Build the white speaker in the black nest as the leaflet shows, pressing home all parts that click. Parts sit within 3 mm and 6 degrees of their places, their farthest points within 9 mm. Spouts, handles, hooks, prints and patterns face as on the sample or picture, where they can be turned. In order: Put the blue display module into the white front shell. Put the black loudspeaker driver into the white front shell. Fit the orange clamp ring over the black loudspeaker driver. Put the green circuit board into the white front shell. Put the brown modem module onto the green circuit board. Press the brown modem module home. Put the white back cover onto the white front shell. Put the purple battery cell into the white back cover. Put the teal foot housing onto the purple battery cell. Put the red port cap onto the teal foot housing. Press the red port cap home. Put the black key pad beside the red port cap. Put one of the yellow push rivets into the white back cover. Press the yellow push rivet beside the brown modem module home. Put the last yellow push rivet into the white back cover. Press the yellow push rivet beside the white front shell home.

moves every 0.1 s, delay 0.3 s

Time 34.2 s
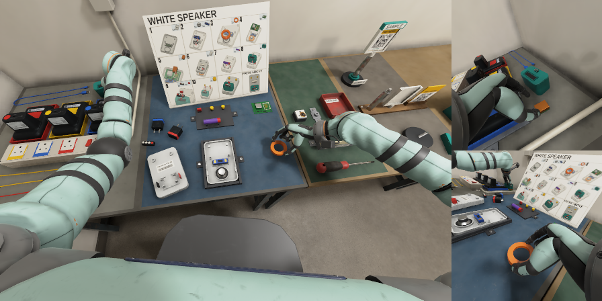C562 R546630319452582470447500585030t513510604i512568605m506538553e624585255 L394628388495589545599500512018t513482604i513439605m505463562e429599296 E504554

R466496486500488500500
R456495482500484500500t499510499i501490499
R451494480500482500500
R450494480500482500500
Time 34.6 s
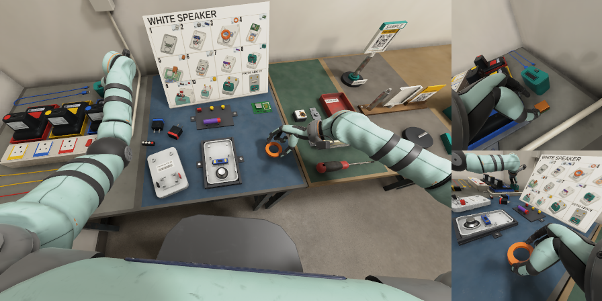C562 R539629317454582466440500580030t513510604i512568605m506538553e622586257 L394628388495589545599500512018t513482604i513439605m505463562e429599297 E504554

R450494480500482501500
R450494479500482501500
R452498480500483500500
R458503482500485500500t502510499
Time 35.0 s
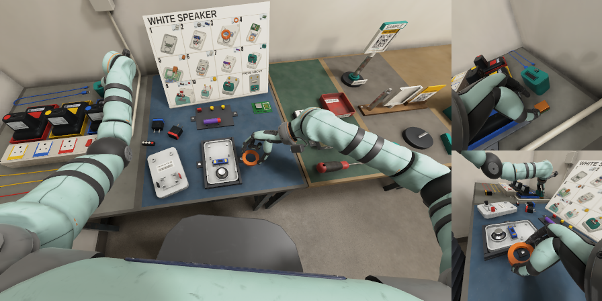C562 R519628308465582455421500561030t511510604i513568605m506538553e613590268 L394628388495589545599500512018t513482604i513439605m505463562e429599296 E504554

R473509488500490500500
R489514494500496500500
R498510497500499501500
hold
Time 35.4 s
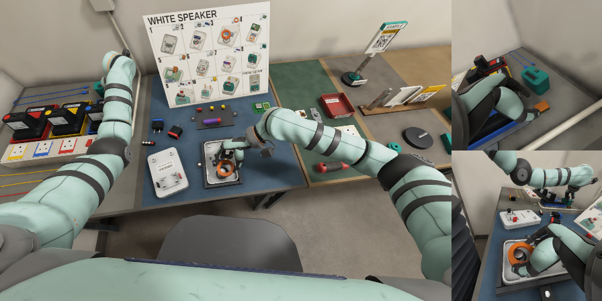C562 R500629300477582447408500540030t512510604i513568605m506538553e598594280 L394629388495589545599500512018t513482604i513439605m505463562e430599296 E504554

hold
hold
hold
hold
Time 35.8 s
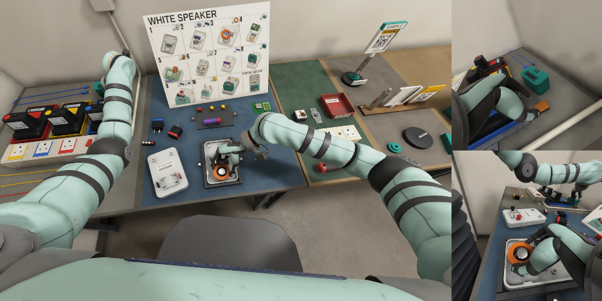C562 R498632299477581447408499538030t512510604i513568605m506538553e594596280 L394628388495589545599500512018t513482604i513439605m505463562e429599296 E504554

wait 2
R501499500
hold
L501498499
hold
R500499498
R500502498
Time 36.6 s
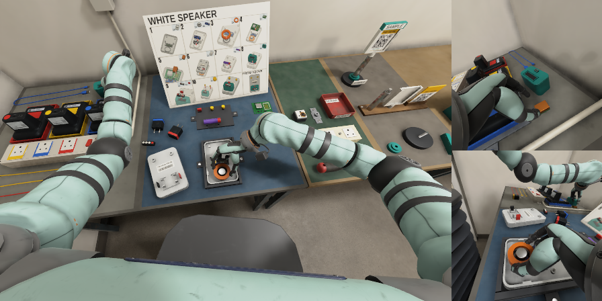C562 R498632300477581447408499538030t512510604i513568605m506538553e594596280 L394629388495589545599500512018t513482604i513439605m505463562e430599296 E504554

R500504499
R500504499
R500503499
hold
hold
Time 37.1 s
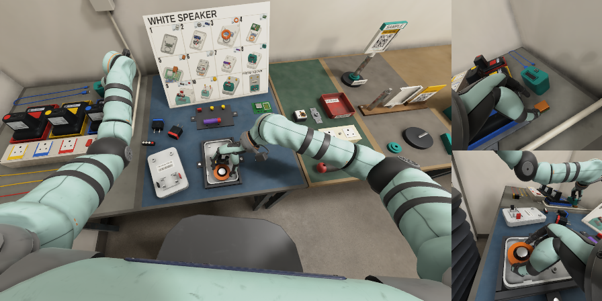C562 R498634300477581447408499538030t512510604i513568605m506538553e594597280 L394628388495589545599500512018t513482604i513439605m505463562e430599296 E504554

Rt500511499i501489499
Rt501523496i502477496m500499501
Rt503537489i504464488
Rt504542485i505459484m500500501
Rt504543484i503458483m500501500
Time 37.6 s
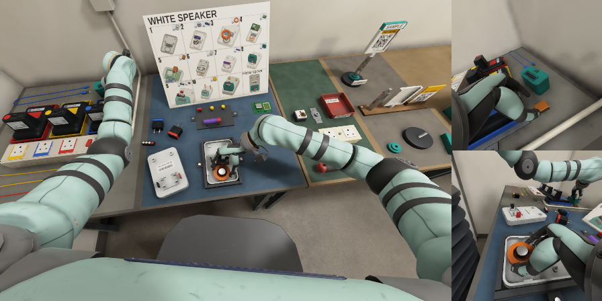C562 R498635300477581447408499538030t513510604i513568605m506538553e593597280 L394628388495589545599500512018t513482604i513439605m505463562e430599297 E504554

R500502498t507542484
R501506499m500500499
R501508499
R500510498500500499500
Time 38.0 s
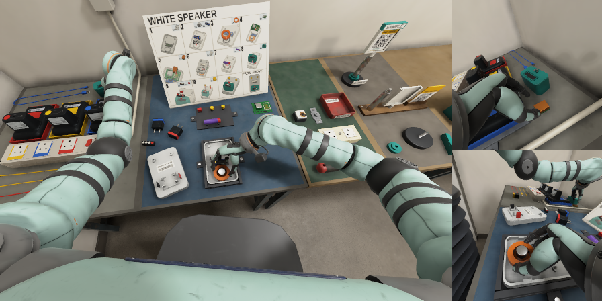C562 R498635300477581447408499538028t510512604i516567606m506538554e593597280 L394628388495589545599500512018t513482604i513439605m505463562e430599296 E504554

R500510498
hold
hold
R500503497
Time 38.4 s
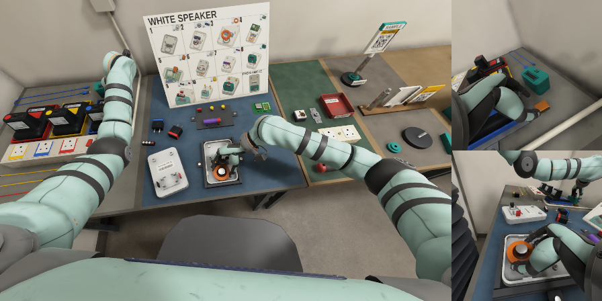C562 R498636301477581446408499538028t515512604i516568606m506538553e593598280 L394628388495589546599500512018t513482604i513439605m505463562e429599297 E504554

R500498497t501533490i501467489
R500498497t501511499i500488499
Rt501499500i499500500
R500498497500500501500t501499500i498501500
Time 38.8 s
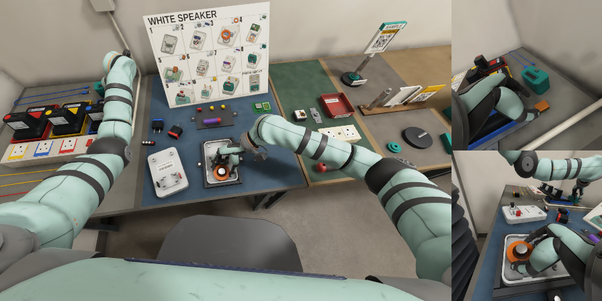C562 R498636300478581446407500538028t514512604i516568606m506538553e593598280 L394629388495589545599500512018t513482604i513439605m505463562e430598297 E504554

Rt501499500i499501500
Rt501498500i500501500
Rt501494500i500505500m500500501
Rt499490500i498511500m500499505
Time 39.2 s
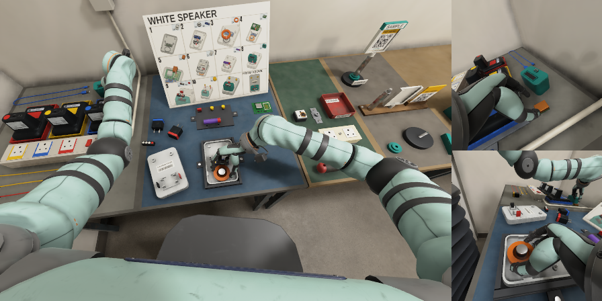C562 R498635300478581446408500538031t514510604i516570606m506538553e593597280 L394628388495589545599500512018t513482604i513439605m505463562e430599296 E504554

Rt498492500i497509500m500498506
Rt498496500i497503500m500499506
R500497499t499500500i499497500m500500505
R501490500
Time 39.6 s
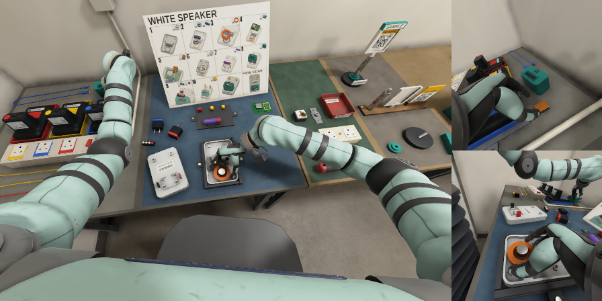C562 R498635300477581446408500538042t515503605i515579606m506537556e593598280 L394628388495589545599500512018t513482604i513439605m505463562e430599296 E504554

R504483504499502500500i500498499
R512483517498508501500
R522487531497514502500t499502500m500500501
R528493540496517502500t499508500i499495500
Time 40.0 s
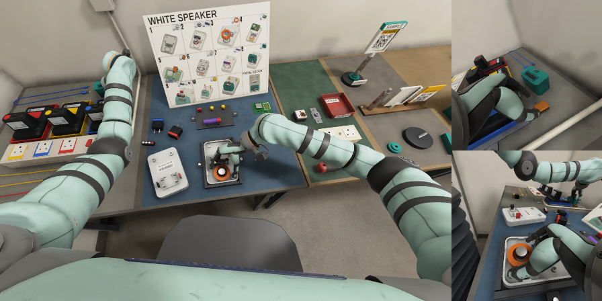C562 R498633300477581446408500539043t513501605i513577606m506536561e594597280 L394628388495589545599500512018t513482604i513439605m505463562e430599296 E504554

R530497544496518502500t500511500i500489500
R531499545497519503500t500510500i500489500
R531499544497519503500t501508500i501490500m500500499
R530499544497519503500t500498500i500499500m499500500
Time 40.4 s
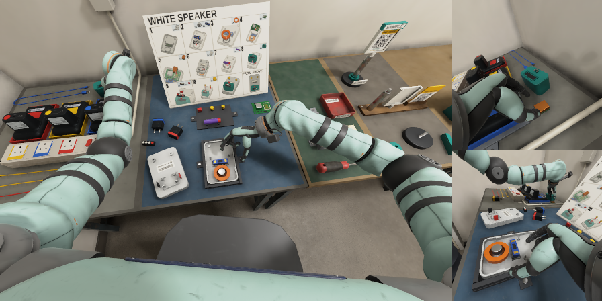C562 R508628315464578448418500557037t513506605i513574605m506536562e599593279 L394628388495589545599500512018t513482604i513439605m505463562e430599297 E504554

R530500544497520504500t500501500i500499500
R531500544498520504500t501512498i501486498m500500499
R531499544498519504500t500501500i499500500m501500500
R530499544498519504500t499499500i499503500
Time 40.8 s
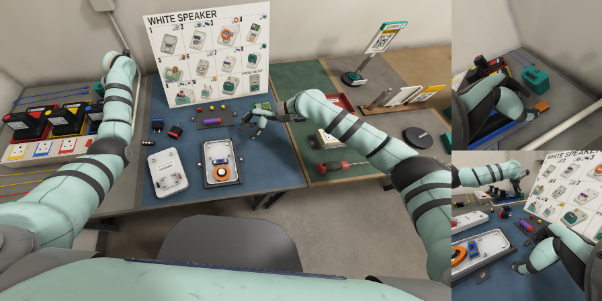C562 R521628335446573457438500578026t513512605i513565605m505536562e603592278 L394628388495589545599500512018t513482604i513439605m505463562e430599296 E504554

R529500544499520504500m500500501
R528501542499519503500
R526502539499518503500
R519504529500514503500
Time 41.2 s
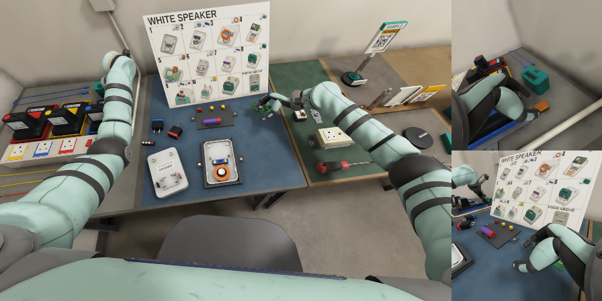C562 R534628355431567472463500593022t513515604i513563605m506536562e602592278 L394628388495589545599500512018t513482604i513439605m505463562e429599296 E504554

R512506517500509502500
R505504507
hold
R499499499
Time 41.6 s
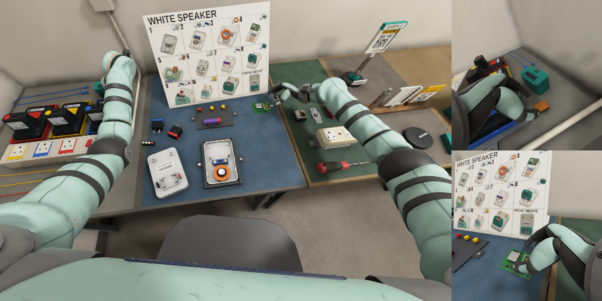C562 R544630371423563488485500599023t512514604i512564605m505536562e597591282 L394628388495589545599500512018t513482604i513439605m505463562e429599296 E504554

hold
hold
hold
hold
hold
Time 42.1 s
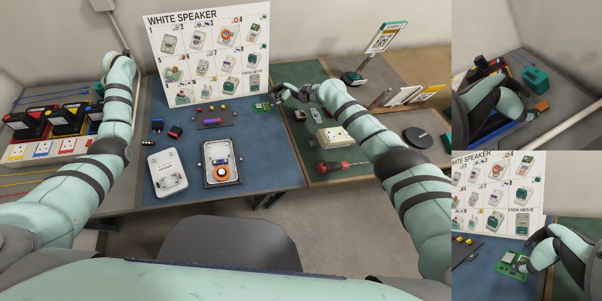C562 R545631372423563489487500599023t512514604i512564605m505536563e595592283 L394628388495589545599500512018t513482604i513439605m505463562e430599296 E504554

R499497498
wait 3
R493506498
R485512496
R483513496
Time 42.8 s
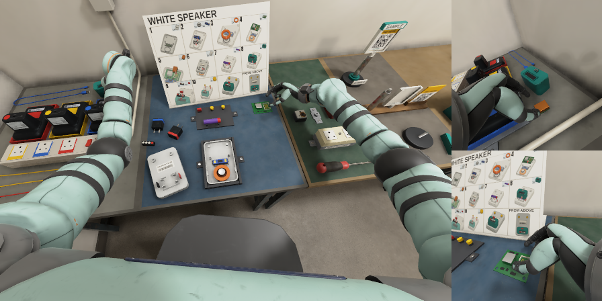C562 R544631372423563489487500599023t512514604i512564605m505536563e596592283 L394628388495589545599500512018t513482604i513439605m505463562e430599296 E504554

R485511496
R492506497
R498500498501501500500
hold
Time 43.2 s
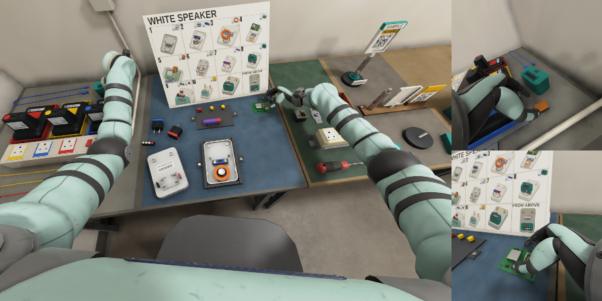C562 R539635371423563489487500599023t512514604i512564605m505536563e592594283 L394628388495589545599500512018t513482604i513439605m505463562e430599296 E504554

Rt500504500i500498500
R500498499t500509500i500492500
Rt500513500i500489500
Ri500489500
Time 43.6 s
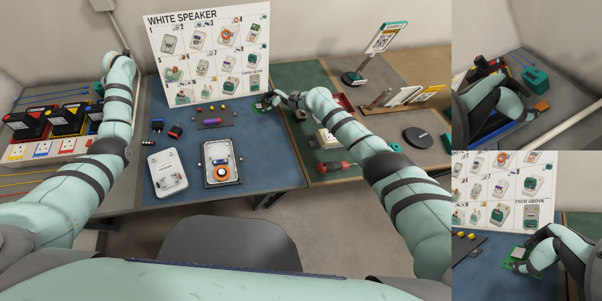C562 R537637371423563490487500599023t512514604i512564605m505536563e591595282 L394628388495589545599500512018t513482604i513439605m505463562e430599296 E504554

Rt501504499i501496499m500500499
Rt501507498i502493498m500500498
Rt501511496i502490496m500500497
Ri501490497m500500497
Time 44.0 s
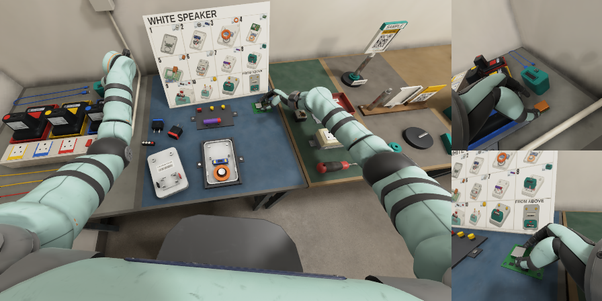C562 R537637371423563490487500599010t512523605i512557606m505536562e591595282 L394628388495589545599500512018t513482604i513439605m505463562e430599296 E504554

R500497499t501512497i501489497m500500497
R500490499m500500497
R500483498
R500481498m500500497
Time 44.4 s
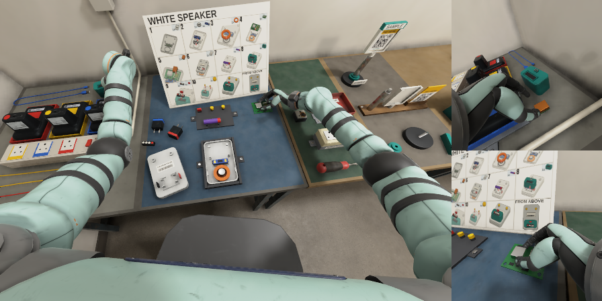C562 R537637371423563490487500599009t513524604i513556605m505536560e591595282 L394628388495589545599500512018t513482604i513439605m505463562e430599296 E504554

R500483498
R499489498
R500495499m500500498
hold
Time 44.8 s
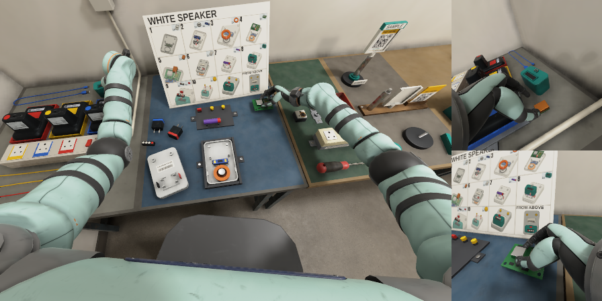C562 R538632371423563491488500599009t513525604i513556605m505536556e594593282 L394628388495589545599500512018t513482604i513439605m505463562e430599296 E504554

hold
R493498490i502488497m500501499
R485497480
R477497470
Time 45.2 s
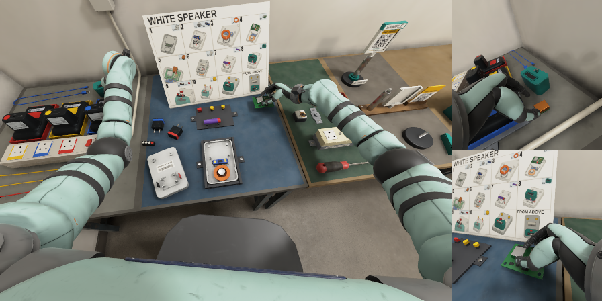C562 R537630371423563490487500599009t513525604i513556605m505536554e595592282 L394628388495589545599500512018t513482604i513439605m505463562e430599296 E504554

R470496462
R466496457
R464496456499499500500
R464497455
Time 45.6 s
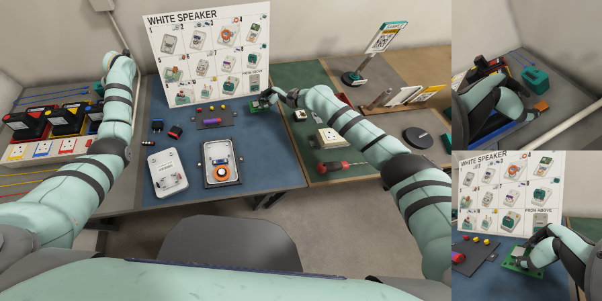C562 R531630364423563491488500599009t513524604i513556605m505537553e600593279 L394628388495589545599500512018t513482604i513439605m505463562e430599296 E504554

R464496455
R465496456500500500500
R465496457
R466498459
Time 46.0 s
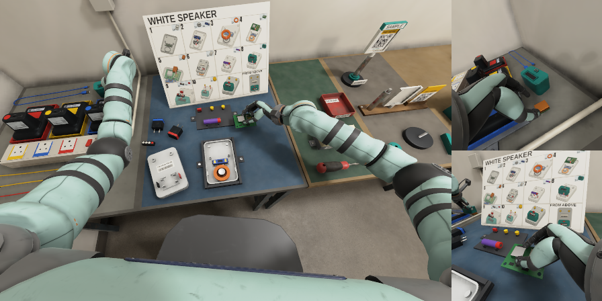C562 R516629345424564490487500599009t513524604i513556605m505537553e604595274 L394628388495589545599500512018t513482604i513439605m505463562e430599296 E504554

R469500462
R479506473
R489511485
R496508493
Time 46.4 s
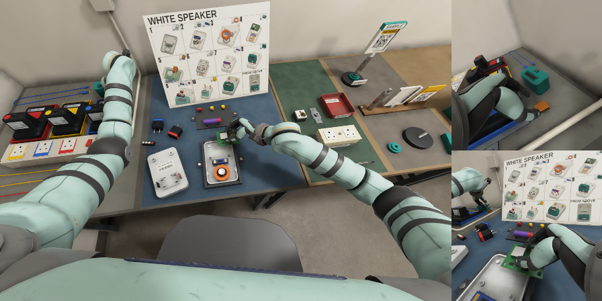C562 R500628327424564491488500599009t513524604i513556605m505537553e597608265 L394628388495589545599500512018t513482604i513439605m505463562e430599297 E504554

hold
hold
hold
hold
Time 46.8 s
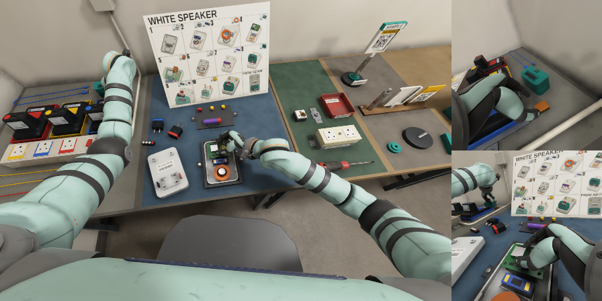C562 R494631319424564490488500599009t513524604i513556605m505537553e592614260 L394628388495589545599500512018t513482604i513439605m505463562e430598297 E504554

hold
R501499500
hold
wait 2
R500500499500501499500
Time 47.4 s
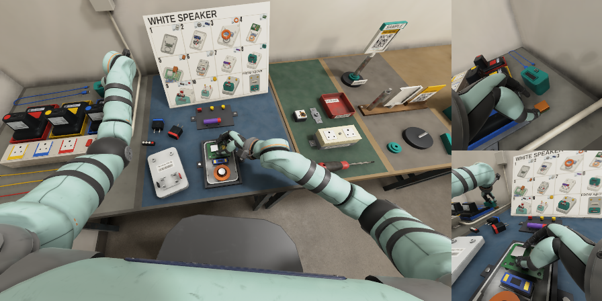C562 R494632320424564490487500599009t513524604i513556605m505537553e592614260 L394628388495589545599500512018t513482604i513439605m505463562e430598297 E504554

R500502499500502499500
R501504499500502499500
R501505499t502511497
R500503499
R500501499
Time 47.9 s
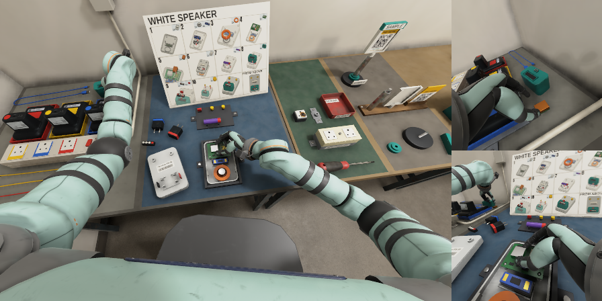C562 R494633320424565492489500599009t513524604i513556605m505537553e592614259 L394629388495589545599500512018t513482604i513439605m505463562e430598297 E504554

hold
hold
Rt501510497i501490497 L499507503
Rt500505499i500495499 L498516508
Rt500499500i500501500 L498518509
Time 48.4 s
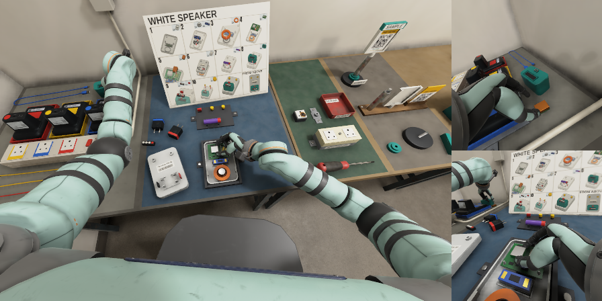C562 R494634320424565492490501599009t514524604i514556605m505537553e591615259 L394628388495589545599500512018t513482604i513439605m505463562e430598297 E504554

L498515507
Rt500498500i500502500 L499507503
Rt500498500i500502500
Rt499496500i500504500
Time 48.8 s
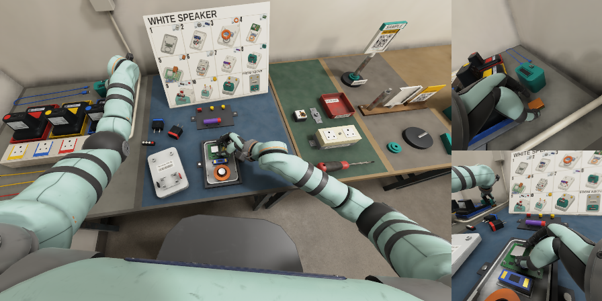C562 R494634320424565492490501599011t514524604i513557605m505537553e591615259 L393635391495589545599500512018t513482604i513439605m505463562e429595299 E504554

Rt499493500i500506500m500499504
Rt498493500i499506500m500500505
Rt498494500i499505500m500500506
Rt498495500m500500505
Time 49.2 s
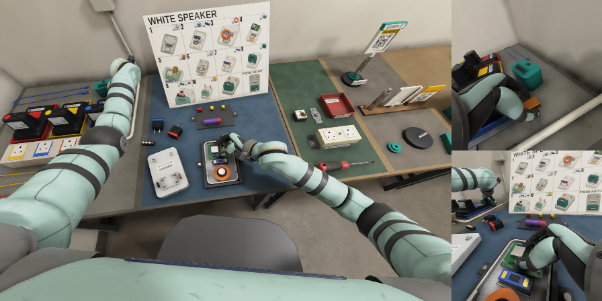C562 R494635320424565492490501599014t514521604i514559605m505537553e591615258 L393637392495589546599500512018t513482604i513439605m505463562e429593301 E504554

Ri499502500m500500504
Rt499501500i499500500m500500503 L501498498
Rt499508499i500494499m500500501
Rt500513498i501490499m500500497
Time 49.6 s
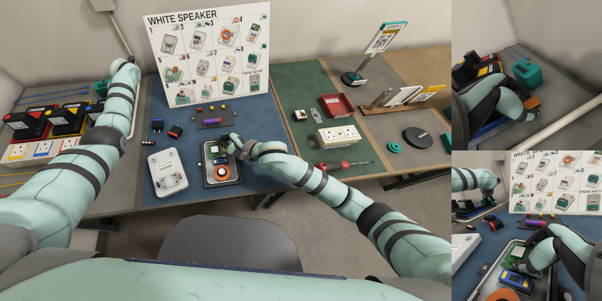C562 R494634320424565492490501599023t514515604i513565605m505537559e591615259 L393637392495589545599500512018t513482604i513439605m505463562e429593301 E504554

Rt500513497i501488498m500500497
Rt500509498i501491498m500500497
Rt500503500i500497500m500500497
Rt500499501i500501501 L501497498
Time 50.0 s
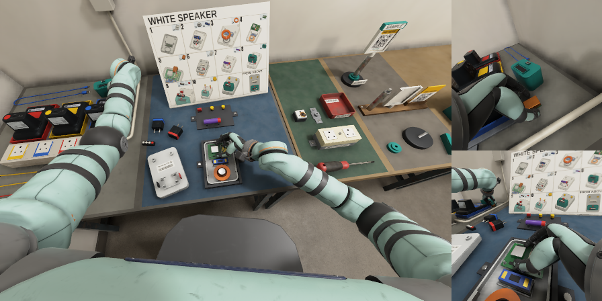C562 R494634320424565492490501599015t514521604i513560605m505537561e591615259 L393637392495589545599500512018t513482604i513439605m505463562e429593301 E504554

Rm500500498
Rt500501500i500499500
Rm500500501
Rt499501500
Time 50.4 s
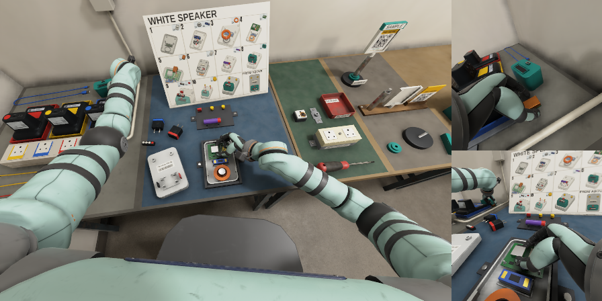C562 R494635320424565492490501599011t514524604i513558605m505537557e591615258 L393637392495589545599500512018t513482604i513439605m505463562e429593300 E504554

Ri499499500m500500502
Rm500500502
hold
Rm500500502
R502495499 Lt500495500i500506500
R504488500500501500500 Lt500489500i501512500
R514483501500505500500 Lt500495500i500507500
R530481503500510501500 Lt500494499i500506498m500500499
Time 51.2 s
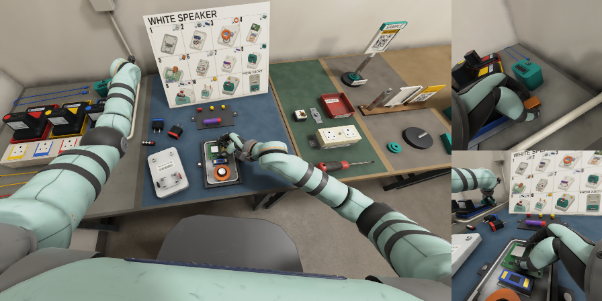C562 R494634320424565492490500599011t513523604i513558605m506537559e591615259 L393637392495589545599500512018t513482604i513439605m505463562e429593301 E504554

R542481504500513501500i500499500 Lt501491498i501508497m500500497
R548481505501515501500t500495500i500502500m500500502 Lt501490497i501508497
R550481506501516501500t500493500i500504500e522494479 Lm500500497
R540484504500513500500i500504500 Li501508498m500500497
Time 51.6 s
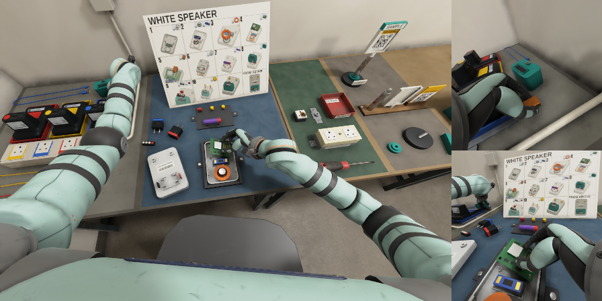C562 R501628321424565498498501600011t513523604i512558605m506537560e595614255 L393637392495589545599500512008t513476605i513447606m505463562e429593300 E504554

R519492502500507500500m500500501
Li501509498m500500497
hold
Rt500498500i500501500 Li502510497m500500498
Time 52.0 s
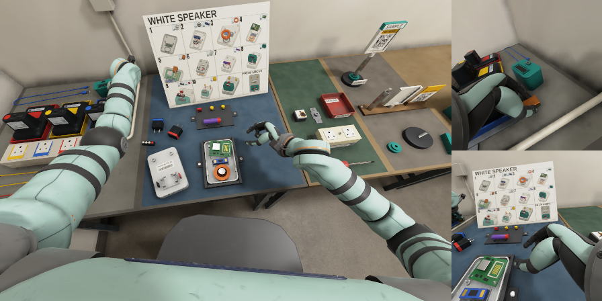C562 R521621324424564514519500598018t513518604i512561605m506537562e604612247 L393637392495589545599500512006t513474604i513447605m505463559e429593301 E504554

R493500498501499499500t500497500i500503500 L500493498t500490497i502512496m500500498
R482503496502497497500t500497501 L500486498t500489497m500500498
R469507494503495495500 L500478498m500500498
R457510493504494492500 L500471499t501488497m500499498
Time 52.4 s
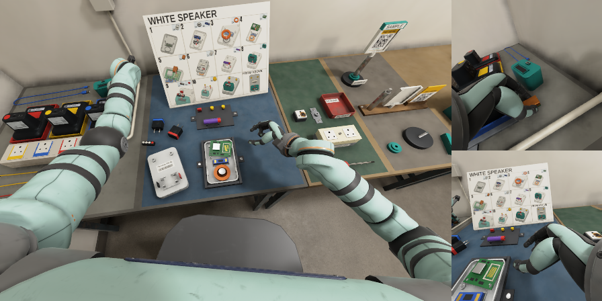C562 R522621324425564516521500598020t513517604i512562605m506536562e604612246 L393637392495589545599500512006t513474604i513447605m505463556e429593300 E504554

R455514493504494492500 L500467499
R460517495503495495500e471509511 L500466499
R472517498502497497500 L500471499
R483514500 L500479499
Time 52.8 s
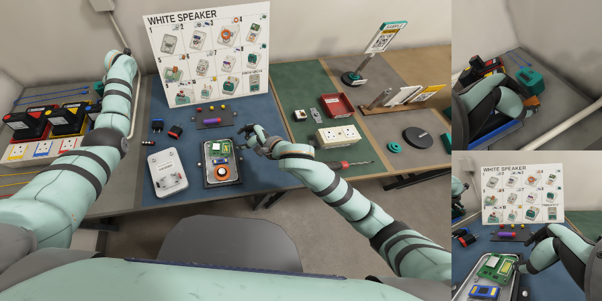C562 R509624322429569514514495599024t512514605i512565605m506536562e594617250 L393628392495589546599500512006t512474604i513447605m505463553e429593300 E504554

R492508500 L501487499
R498503499
hold
Rt500503500i500499500
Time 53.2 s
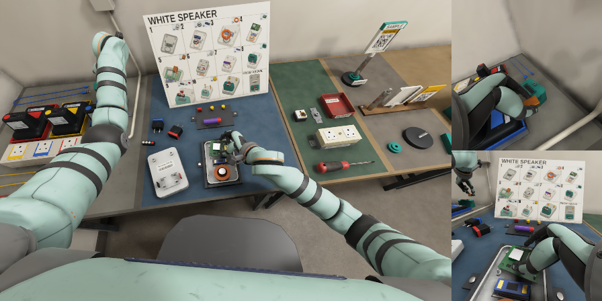C562 R496632322432572513509491599024t512514605i512565605m506536562e584621252 L393617392495589546599499512007t512474604i513447605m505462553e430592302 E504554

Rt500509500i500493500
Rt500513500i500488500
Rt500509500i500488500
Rt501505499i501496499
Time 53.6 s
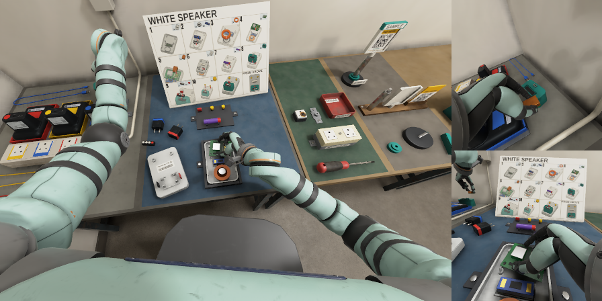C562 R495633322432572513509491599024t512514605i512565605m506536562e583621252 L393616392495589545599500512007t512474604i513447605m505462553e430591302 E504554

Rt501509497i502493498m500500498
Rt501513495i502489496m500500497
R500495499t501512496
R500490499500499500500t500512497i501488497m500500497
